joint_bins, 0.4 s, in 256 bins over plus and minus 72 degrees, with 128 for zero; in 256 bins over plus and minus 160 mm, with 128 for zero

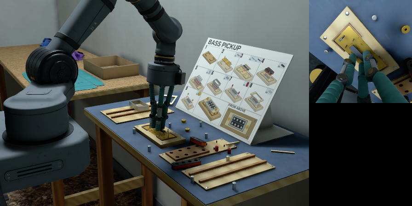R joints -61 53 36 103 -16 57 83, 469 185 39, -13 -3 -99, 99 2 -13, 18. Torso joints 732. Base. Camera -104 -839 493, 46 83 -31, 88 -48 -1

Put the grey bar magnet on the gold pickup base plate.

128 128 129 128 128 127 129 0 128 128 128 128
